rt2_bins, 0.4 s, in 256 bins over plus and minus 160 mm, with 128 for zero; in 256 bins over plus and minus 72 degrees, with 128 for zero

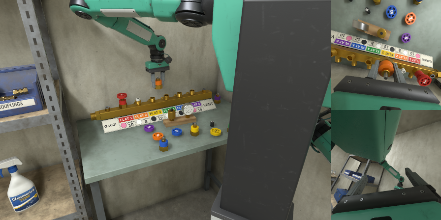R 158 25 331, -13 79 60, 90 -16 41, 110. L 362 566 202, 0 0 -100, -83 55 0, 38. Base. Camera -581 -16 609, 77 45 -45, 49 -87 -2

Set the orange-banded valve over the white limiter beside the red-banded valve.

0 128 128 128 128 128 128 0 103 185 107 128 128 155 189 128 128 128
